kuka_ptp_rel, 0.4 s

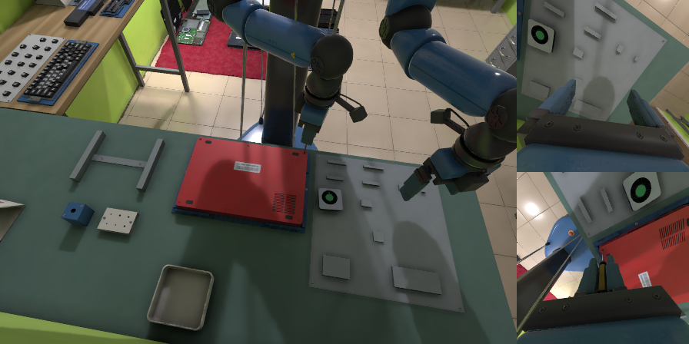R joints -48 8 94 0 -102 154, 350 85 100, 0 0 -100, 96 -27 1, 18. L joints 17 11 97 0 -108 0, 479 339 136, 0 0 -100, -30 95 0, 94. Torso joints 787. Base. Camera 794 19 633, -51 -7 -86, -16 99 2

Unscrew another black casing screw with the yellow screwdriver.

R: PTP_REL {A1 0.02, A2 0.24, A3 -0.31, A4 0.00, A5 -0.25, A6 -47.54}
R: GRIP(0.0)
L: PTP_REL {A1 -0.01, A2 -0.01, A3 0.05, A4 0.00, A5 -0.03, A6 0.01}
